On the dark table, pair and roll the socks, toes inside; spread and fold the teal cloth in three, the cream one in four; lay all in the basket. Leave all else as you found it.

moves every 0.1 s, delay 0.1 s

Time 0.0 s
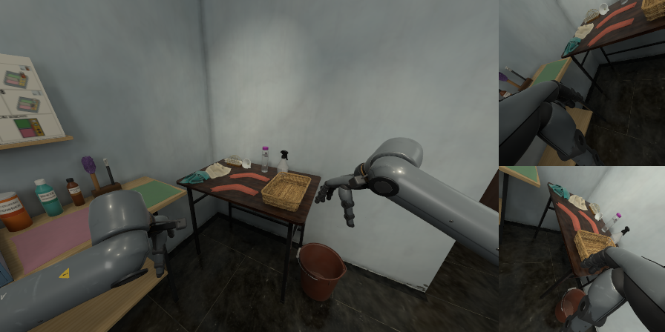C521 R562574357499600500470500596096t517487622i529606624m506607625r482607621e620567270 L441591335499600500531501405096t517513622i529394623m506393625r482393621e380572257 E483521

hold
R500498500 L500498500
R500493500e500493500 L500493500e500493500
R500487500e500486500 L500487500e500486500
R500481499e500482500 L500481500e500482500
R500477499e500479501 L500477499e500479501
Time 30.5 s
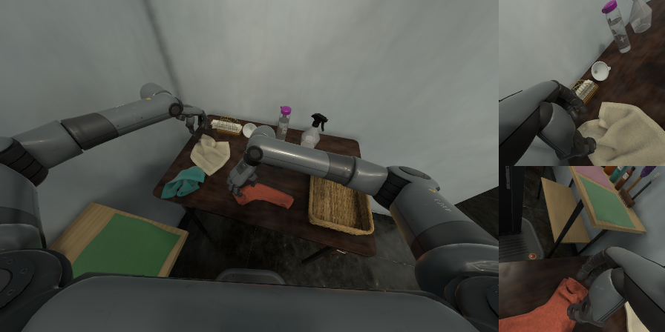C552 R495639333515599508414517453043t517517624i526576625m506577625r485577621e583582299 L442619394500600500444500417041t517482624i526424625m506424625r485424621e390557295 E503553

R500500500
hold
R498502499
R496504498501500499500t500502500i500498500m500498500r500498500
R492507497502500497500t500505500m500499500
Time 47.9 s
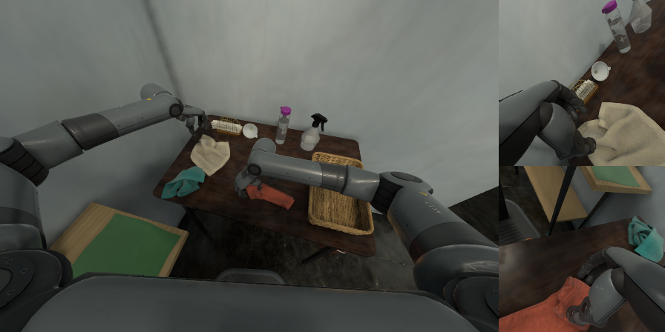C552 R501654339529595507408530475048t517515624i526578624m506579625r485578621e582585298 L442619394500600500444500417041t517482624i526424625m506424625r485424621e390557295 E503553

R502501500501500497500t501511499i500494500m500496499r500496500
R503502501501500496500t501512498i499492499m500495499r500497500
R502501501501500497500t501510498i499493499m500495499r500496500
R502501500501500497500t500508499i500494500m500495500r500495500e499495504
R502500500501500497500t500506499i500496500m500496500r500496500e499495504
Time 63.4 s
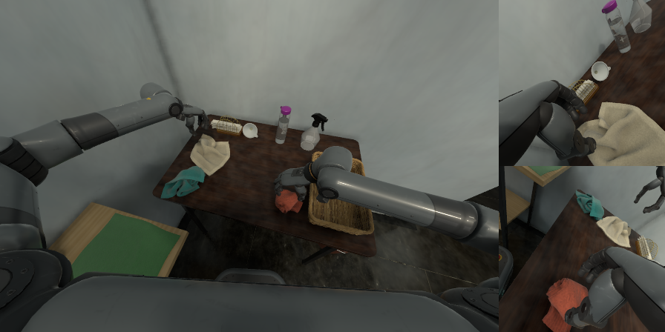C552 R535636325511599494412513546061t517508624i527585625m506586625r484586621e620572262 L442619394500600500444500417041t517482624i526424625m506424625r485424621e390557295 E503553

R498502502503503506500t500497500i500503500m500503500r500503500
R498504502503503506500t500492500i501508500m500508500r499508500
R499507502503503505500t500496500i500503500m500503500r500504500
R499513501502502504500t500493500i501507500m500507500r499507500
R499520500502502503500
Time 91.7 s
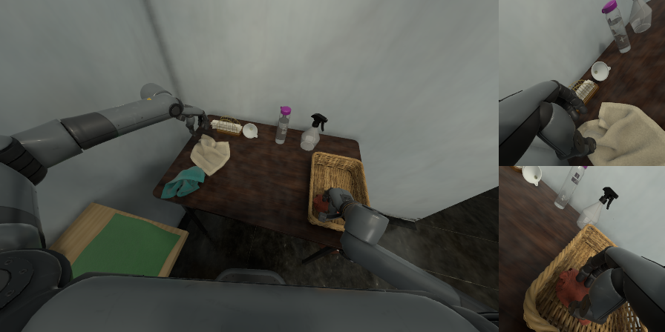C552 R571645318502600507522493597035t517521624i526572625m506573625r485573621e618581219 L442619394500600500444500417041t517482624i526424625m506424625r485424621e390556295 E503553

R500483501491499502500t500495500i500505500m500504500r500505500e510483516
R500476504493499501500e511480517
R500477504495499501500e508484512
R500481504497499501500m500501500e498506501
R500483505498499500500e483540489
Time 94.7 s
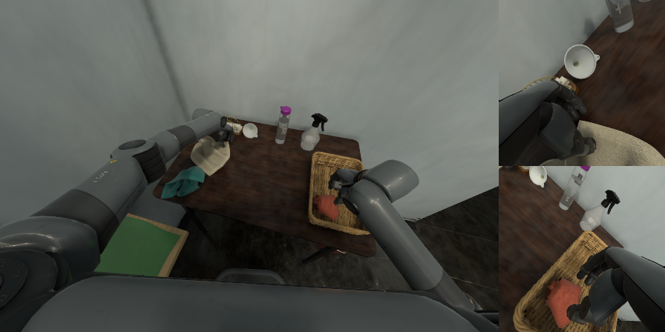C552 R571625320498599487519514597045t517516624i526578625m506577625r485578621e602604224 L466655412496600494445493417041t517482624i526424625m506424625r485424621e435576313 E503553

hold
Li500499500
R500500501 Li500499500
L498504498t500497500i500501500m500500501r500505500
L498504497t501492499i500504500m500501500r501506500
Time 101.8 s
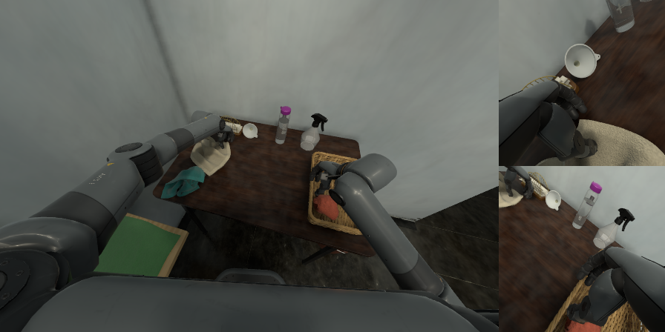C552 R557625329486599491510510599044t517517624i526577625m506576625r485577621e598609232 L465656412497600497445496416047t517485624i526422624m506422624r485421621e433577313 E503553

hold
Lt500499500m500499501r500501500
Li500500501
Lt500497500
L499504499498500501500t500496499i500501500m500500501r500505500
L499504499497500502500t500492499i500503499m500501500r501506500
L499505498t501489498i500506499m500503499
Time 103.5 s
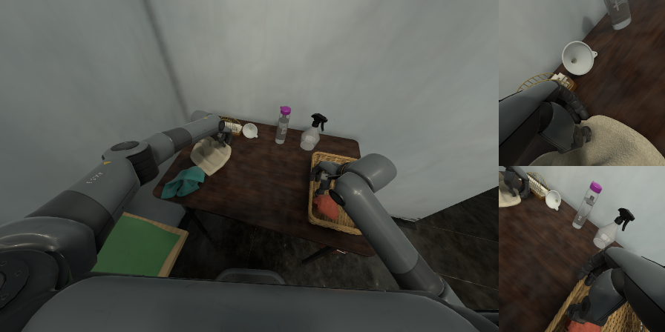C552 R557626329486599491510510599044t517517624i526577625m506576625r485577621e598609232 L464656410496600494445492417013t518464621i525436623m506433623r486435621e430576312 E503553

L497503496t500498500i500502500r500502500
L497503496t500498500i500502500m500502500r500502500
L497503496499500501500t500498500i500503500r500502500
L497503496t500498500m500502501r500502500
L497503496t500498500i500503500m500502501r500502500
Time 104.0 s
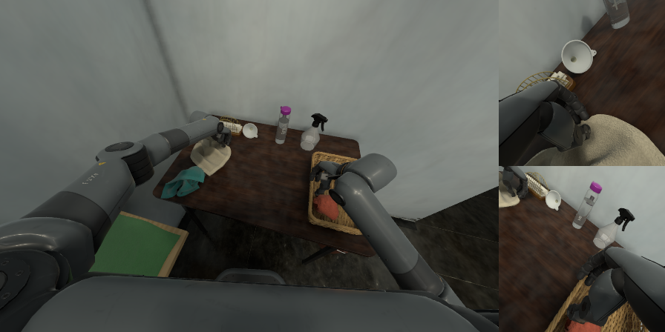C552 R557625329486599491510510599044t517517624i526577625m506576625r485577621e598609232 L463656408495600494445492417007t518461621i525438623m506436623r486438621e427576312 E503553

Lt500497499i500503499m500503500r500502500
Lt500496499i500504499r500502500
L498502498m500502500r500502500
L498499497m500502500
L497494496r500501500
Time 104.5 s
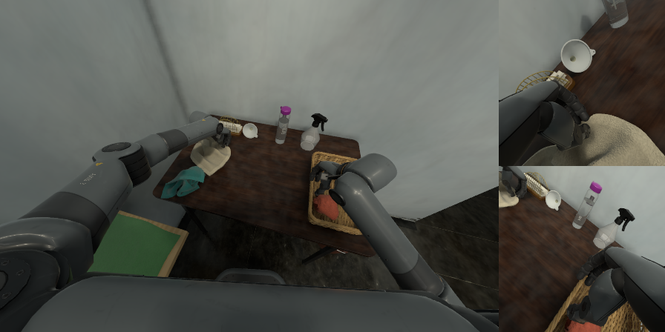C552 R557625329486599491510510599044t517517624i526577625m506576625r485577621e598609232 L463656407495600493445492417004t518459621i525440623m506439623r486441621e426576311 E503553

L497487496499500500500t500496499i500504500m500502500r500501500
L496482496r500501500
L497479495i500504499r500501500
L497481495t501494498i500505498m500503499r500502500
L497484496
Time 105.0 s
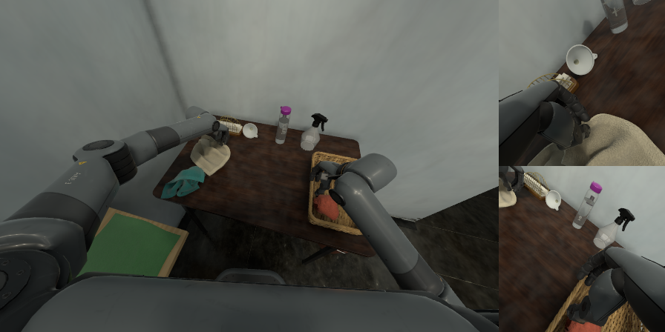C552 R557625328486599491510510599044t517517624i526577625m506576625r485577621e598609232 L461649405495600492445491417003t517460621i525441624m506440624r486443621e418573310 E503553

L498490497
hold
L501499500
hold
L500500500
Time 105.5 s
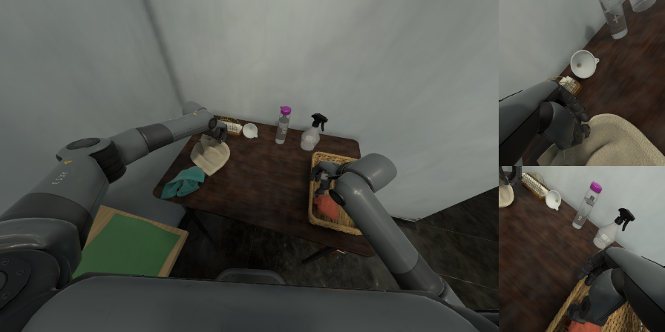C552 R557625328486599491510510599044t517517624i526577625m506576625r485577621e598609232 L461645404495600492445491417002t517460621i525441623m506441624r487444621e414571309 E503553

hold
R499500500 L499499499
R498500501 L499493498
R496500502500499501500 L498486497501500500500
R493500504501499502500 L497475494
R491500506501498503500i500499500r500499500 L495465491501501499500e478481493
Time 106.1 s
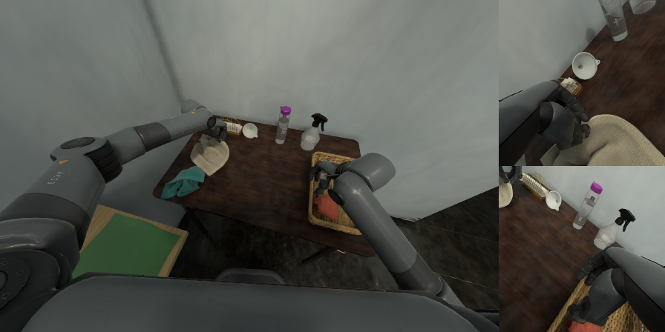C553 R556625329485598491509510599044t517517624i526577625m506576625r485577621e598609233 L460641403495600493445491417002t517460621i525441623m506441624r487444621e412569308 E503553

R488500507501498504500 L494456489502501498500
R487500508502498504500 L494451487502501498500
R486500509502498504500 L494449486502501499500
R486501508501497504500t500501500 L494449487502502499500
R486501508501497504500 L494449487502502498500e482476488
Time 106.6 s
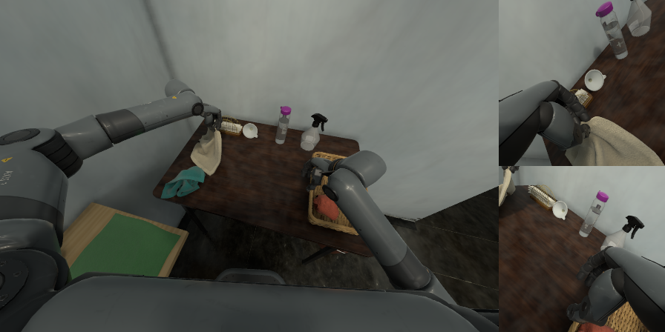C552 R549626334478597493504508600043t517517624i526576625m506576625r485576621e595611238 L457615396497600497444496417002t517460621i525442623m506441624r487444621e397556301 E503553

R487500509502498504500 L495449487502501498500e484474488
R487500509501498504500 L498448487502501498500
R487500508501498504500t500502500i500499500m500499500r500499500 L502447487502502498500
R488500507501498504500t500501500 L505451489502503498500
R489500507501498503500 L506456491502502498500
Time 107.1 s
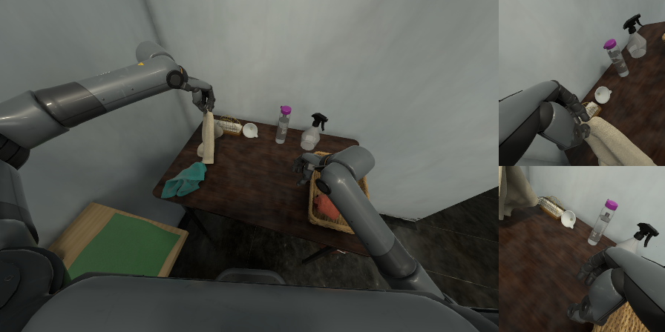C552 R541625338471596494499506600041t517518624i526576625m506576625r485576621e592613242 L456586389501600502441503419002t517459621i525442623m506441624r487444621e390544295 E503553

R490500507501498503500 L507458491502502498500
R490500507501498503500 L508459491502502498500
R490500506501498503500 L508459491502502498500
R490500506501498503500 L508459491502502498500e500484497
R490501506501498503500 L508458491503503498500
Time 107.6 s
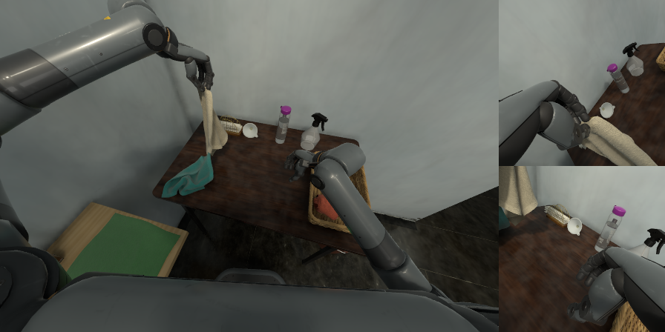C552 R535625342466594494495505600041t517518624i526575625m506575625r485575621e590614245 L460565385505600506439508421002t517459621i525442623m506441624r487444621e389539293 E503553

R489501507501498503500m500499500 L508458490503503498500
R488500508501498504500 L509457490503502498500
R487500509501498504500 L510458491503502497500
R487501509501497504500 L510462493503503497500
R486500509501497504500t500501500i500499500r500499500 L510466493503503497500
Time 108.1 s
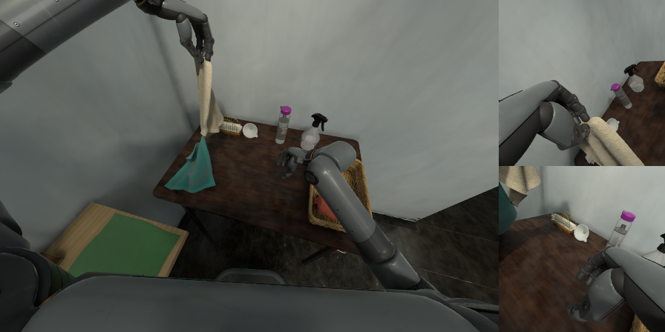C552 R529626346461592494491503600040t517518624i526575625m506575625r485575621e587615249 L465542380510599512436515425002t518459621i525442623m506441624r487444621e390532293 E503553

R486500509501498504500 L509468494502503497500
R486500508500498504500 L509469494502503497500i500504499
R487500508500497504500 L509470494503503498500
R488501508501497504500 L509472494503503498500e505490502
R490500507501498504500 L508477495502502498500
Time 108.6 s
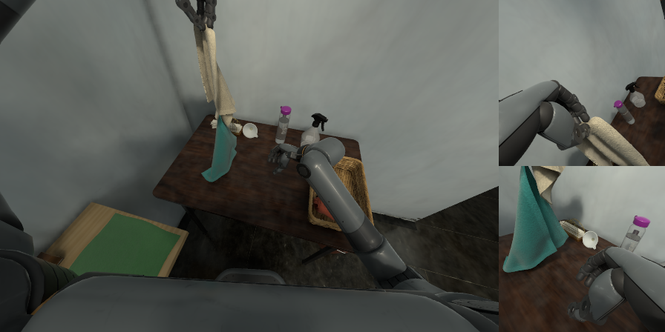C552 R521626351454589492485501599039t517519624i526574625m506575625r485575621e584615254 L471524377516597516433522430001t518459621i525442624m506441624r487444621e394528295 E503553

R493500505 L505483497502501498500
R496500502500500501500 L502491498
hold
hold
hold
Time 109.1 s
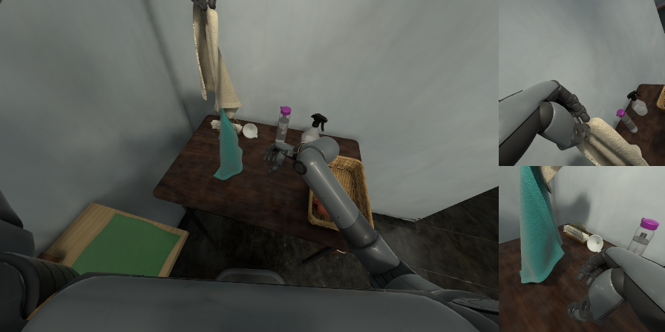C553 R517627353451587492483500599039t517519624i526574625m506575625r485575621e582616256 L473517375518597518432526432001t518459621i525442624m506441624r487444621e395525296 E503553

hold
hold
hold
hold
hold
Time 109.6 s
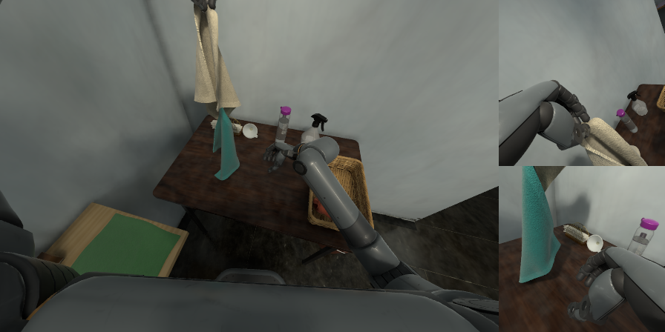C552 R517627353451587492484500599039t517519624i526574625m506575625r485575621e582616256 L473517375518597518432526432001t518459621i525442624m506441624r487444621e395526296 E503553

hold
hold
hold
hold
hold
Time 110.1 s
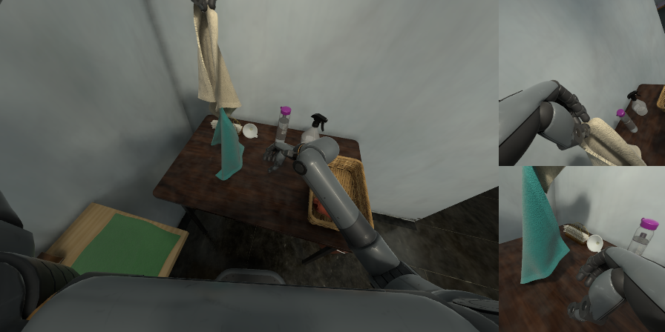C552 R517627353451587492484500599039t517519624i526574625m506575625r485575621e582616256 L473517375518597518432526432001t518459621i525442624m506441624r487444621e395526296 E503553

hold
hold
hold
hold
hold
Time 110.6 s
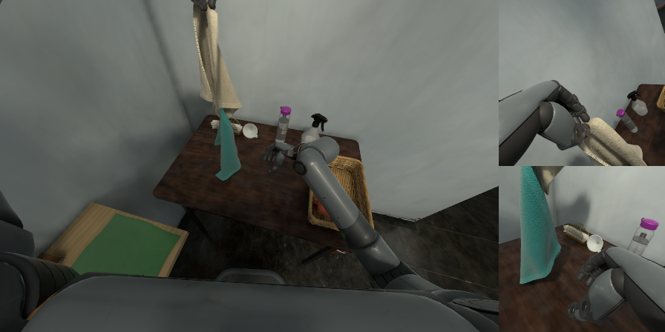C552 R517627353451587492484500599039t517519624i526574625m506575625r485575621e582616256 L473517375518597518432526432001t518459621i525442624m506441624r487444621e395526296 E503553

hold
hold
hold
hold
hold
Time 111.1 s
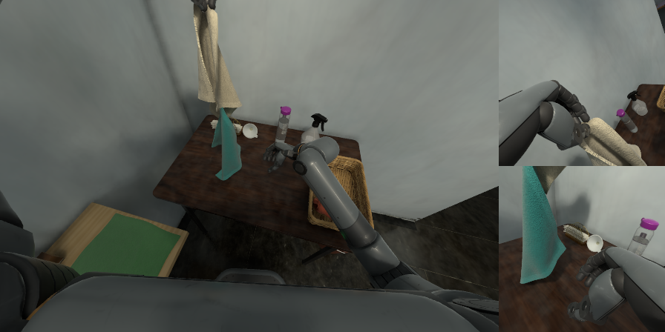C552 R517627353451587492484500599039t517519624i526574625m506575625r485575621e582616256 L473517375518597518432526432001t518459621i525442624m506441624r487444621e395526296 E503553

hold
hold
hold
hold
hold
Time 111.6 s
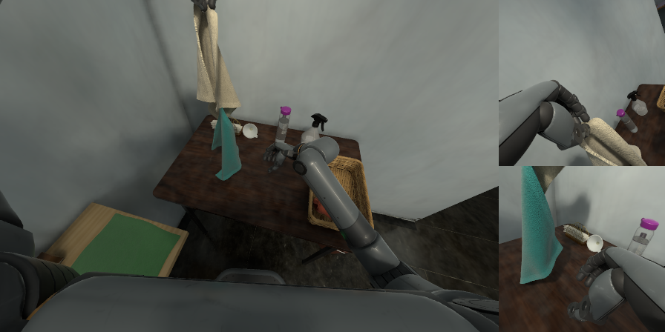C552 R517627353451587492484500599039t517519624i526574625m506575625r485575621e582616256 L473517375518597518432526432001t518459621i525442624m506441624r487444621e395526296 E503553

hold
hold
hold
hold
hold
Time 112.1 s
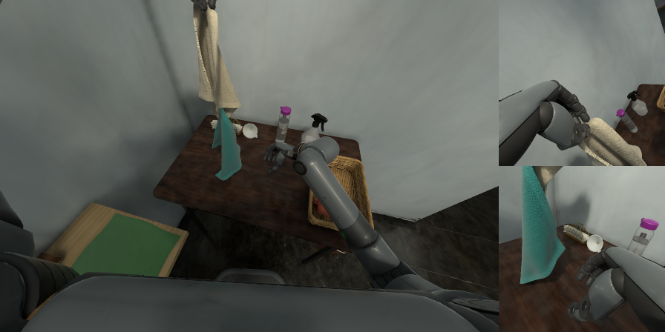C552 R517627353451587492484500599039t517519624i526574625m506575625r485575621e582616256 L473517375518597518432526432001t518459621i525442624m506441624r487444621e395526296 E503553

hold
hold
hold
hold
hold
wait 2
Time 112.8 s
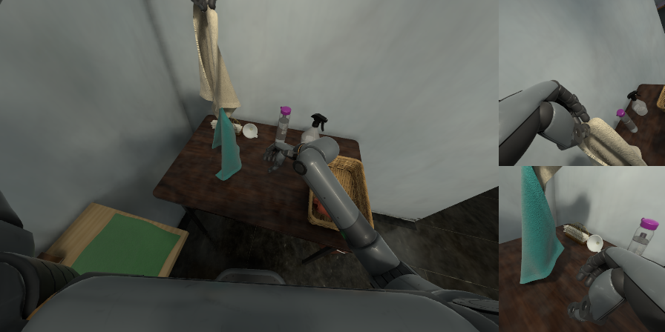C552 R517627353451587492484500599039t517519624i526574625m506575625r485575621e582616256 L473517375518597518432526432001t518459621i525442624m506441624r487444621e395526296 E503553

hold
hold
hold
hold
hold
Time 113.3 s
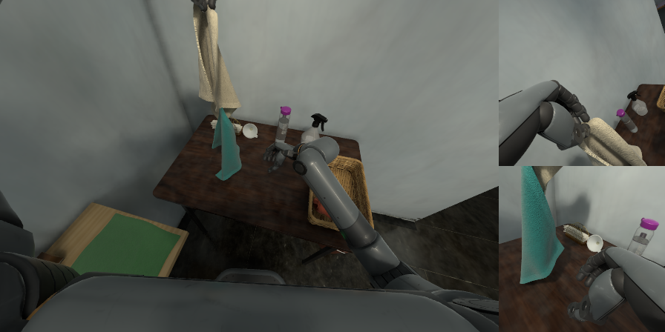C552 R517627353451587492484500599039t517519624i526574625m506575625r485575621e582616256 L473517375518597518432526432001t518459621i525442624m506441624r487444621e395526296 E503553

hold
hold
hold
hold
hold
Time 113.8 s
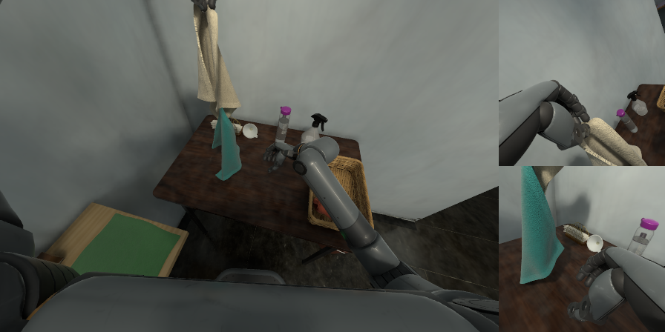C552 R517627353451587492484500599039t517519624i526574625m506575625r485575621e582616256 L473517375518597518432526432001t518459621i525442624m506441624r487444621e395526296 E503553

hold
R498500504501498500500
R496501508501495500500
R492502514501491499500
R489504520502488498500
R487504525503486498500
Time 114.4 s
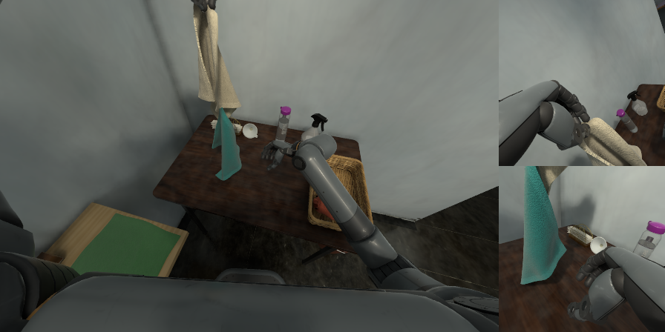C552 R515627357452587489476499597039t517519624i526574625m506575625r485575621e582614261 L473517375518597518432526432001t518459621i525442624m506441624r487444621e395526296 E503553

R485504527504484498500t500499500i500501500m500501500r500501500
R484503528504483498500
R484504528504483499500
R484504529504483499500
R484504529504483499500t500499500i500501500r500501500
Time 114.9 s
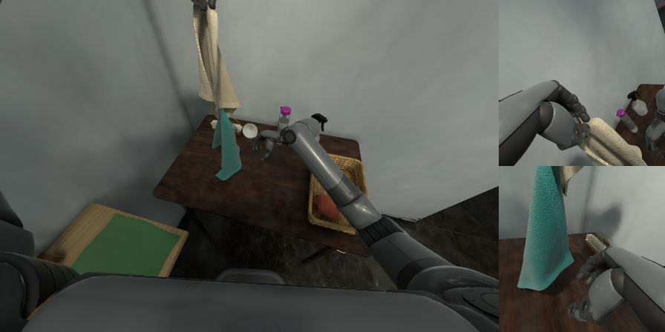C552 R507630371460590481447494585041t517518624i526575625m506575625r485575621e578606280 L473517375518597518432526432001t518459621i525442624m506441624r487444621e395526296 E503553

R484503527504484499500
R483503525504484500500
R481503521503486500500
R478502516502487500500
R479501507501490500500
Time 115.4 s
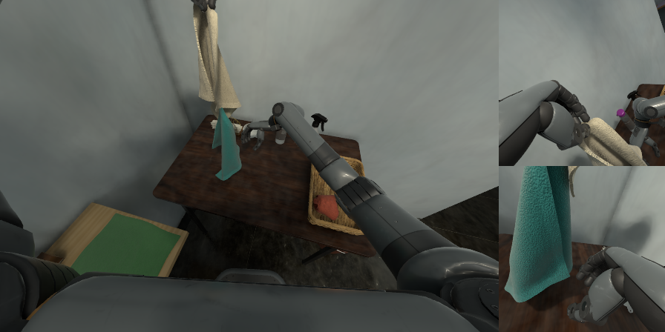C553 R496632386468591474422490562042t517518624i526576625m506575625r485576621e559587302 L473517375518597518432526432001t518459621i525442624m506441624r487444621e395526296 E503553

R483501499499493501500
R489501491497495502500 L501499499
R495500485496497503500t500501500i500499500r500499500
R500501483495499503500
R501500485495500503500t500503500i500497500m500498500r500497500
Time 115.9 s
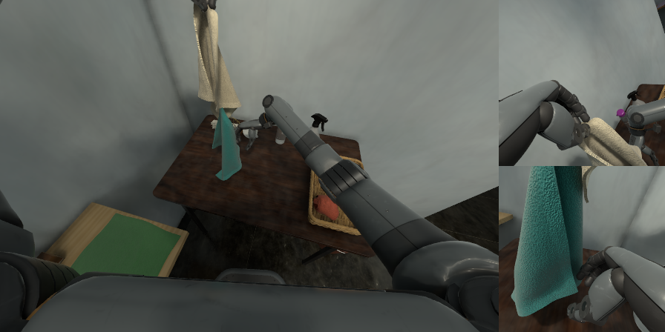C553 R489632383468589468416489553042t517518624i526576625m506575625r485576621e555585304 L473517375518597518432526432001t518459621i525442624m506441624r487444621e395525296 E503553

R501500489497500502500t500504500
R500500492498499501500t500502500m500498500
R500500496
hold
hold
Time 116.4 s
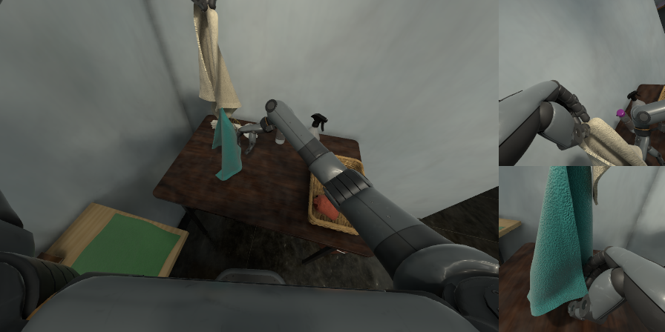C552 R489632377466586463416490553036t517521624i526573625m506573625r485573621e558589301 L473517375518597518432526432001t518459621i525442624m506441624r487444621e395525296 E503553

Rt500502500i500499500m500499500r500497500
Rt500506499i500496499m500498499r501494500
Rt500502500i500499500m500499500r500496500
Rt500505499i500496500m500498500r500496500
Rt500501500i500499500r500499500
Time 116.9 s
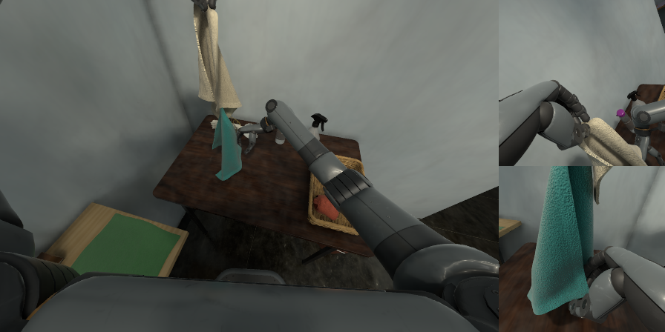C552 R489632377466586463416490553030t517525623i526570624m506572624r485569621e558589301 L473517375518597518432526432001t518459621i525442624m506441624r487444621e395525296 E503553

Rt499500500m500499500r500498500
Rt500504500i500498500m500499500r500498500
Rt500501500i500499500m500498500r500500499
Rt500502500m500499500r500498500
Rt500506498i500497499m500497499r500498500
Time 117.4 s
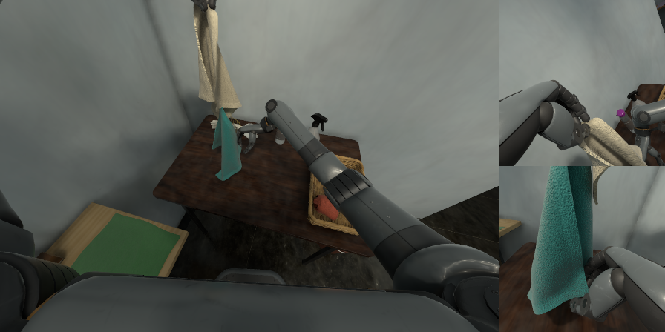C552 R489632377466586463416490553025t517528623i525568624m506569624r486566621e558589301 L473517375518597518432526432001t518459621i525442624m506441624r487444621e395525296 E503553

Rt500502500i500496500m500496500
Rm500496500
Rt500498501i500502501m500501501r500498500
Rt501505499i500499499m500499499r500497500
Rt500503500i500496500m500495500
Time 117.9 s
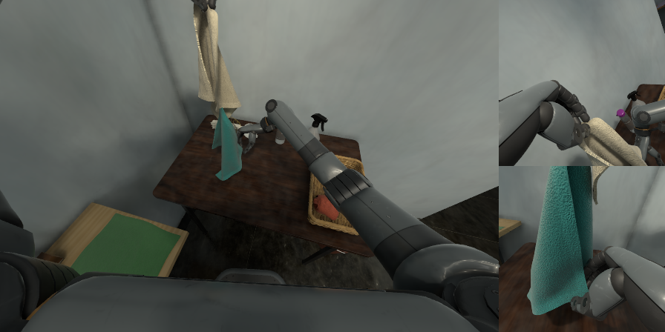C552 R489632377466586463416490553020t517530623i525566625m506566625r486563621e558589301 L473517375518597518432526432001t518459621i525442624m506441624r487444621e395525296 E503553

Rt500501500i500498500m500499500r500498500
Rt500504499i500496500m500499500r500498500
Rt500498500i500501500r500499500
Rt500502500i500498500m500498500r500497500
Rt500498501i500499500r500501500
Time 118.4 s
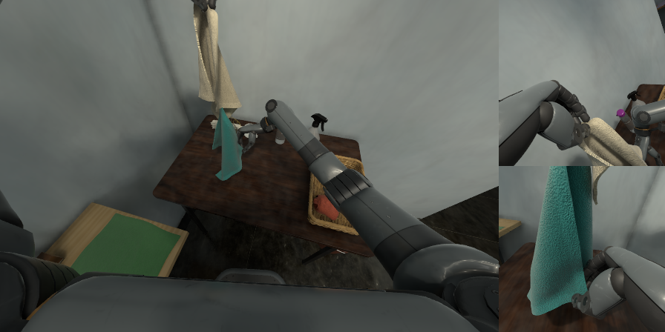C552 R489632377466586463416490553014t517533623i525562624m506564624r486560621e558589301 L473517375518597518432526432001t518459621i525442624m506441624r487444621e395525296 E503553

Rt500500501i500499500m500501500r500498500
Rt500505499i500496499m500499500r500498500
Rt500503500i500497500m500496500r500499500
hold
Rt500499500i500501500m500501500r500498500
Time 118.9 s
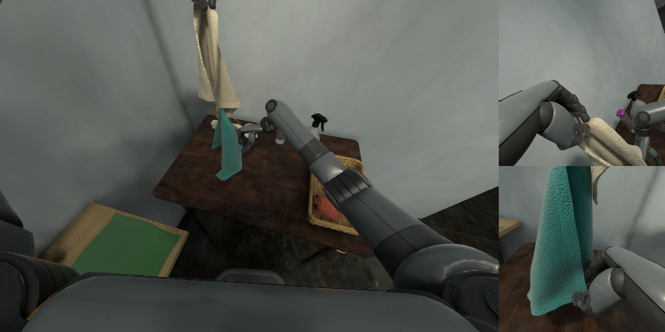C552 R489632377466586463416490553007t517536623i525558624m506560624r486558621e558589301 L473517375518597518432526432001t518459621i525442624m506441624r487444621e395525296 E503553

Rt500505498i500498499m500500499r500497500
Rt501511497i500495498m500498499r500497500
Rt501511497i500494498
hold
hold
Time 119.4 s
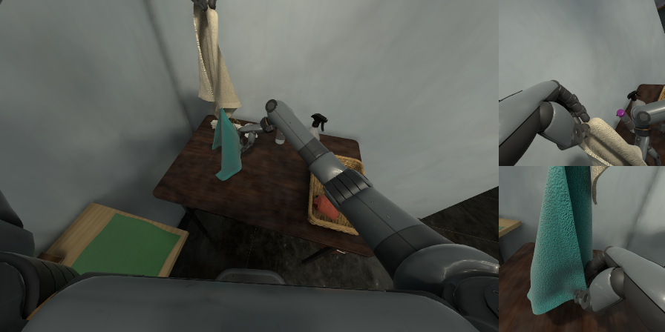C552 R489632377466586463416490553001t517541622i524557623m506559624r487555621e558589301 L473517375518597518432526432001t518459621i525442624m506441624r487444621e395525296 E503553

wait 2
R502499499
R505497499
R510493497
R516489495
R519488494
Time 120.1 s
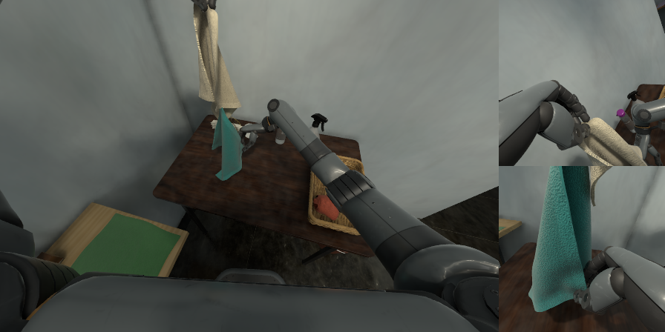C553 R492630377466586463416489553001t517541622i524557623m506559624r487555621e560590301 L473517375518597518432526432001t518459621i525442624m506441624r487444621e395525296 E503553

R517488495
R512492496
R505497498
R501499500
hold
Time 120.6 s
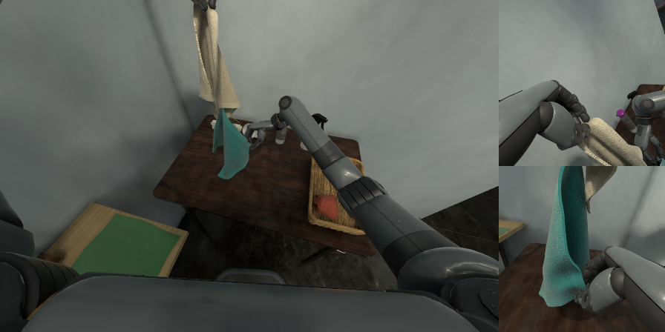C552 R499626375466586463416489553001t517541622i524557623m506559624r487555621e567592298 L473517375518597518432526432001t518459621i525442624m506441624r487444621e395526296 E503553

hold
hold
hold
hold
hold
